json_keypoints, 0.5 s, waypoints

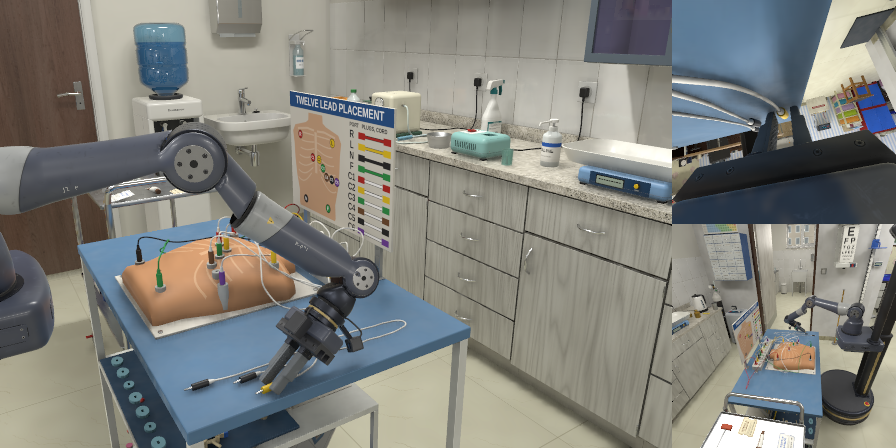R 457 -252 15, -78 -8 -62, 10 -99 0, 21. Base. Camera 110 -986 563, 51 80 -32, 84 -54 -1
{"arm": {"points": [551.3, -242.4, 89.2, 455.2, -231.9, 15.3, 459.4, -272.3, 15.2]}, "base": [0.0, 0.0, 0.000]}

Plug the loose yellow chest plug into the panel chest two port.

{"arm": {"points": [551.4, -242.2, 87.7, 456.4, -242.0, 13.7, 458.5, -261.9, 13.7]}, "base": [0.0, 0.2, 0.000]}
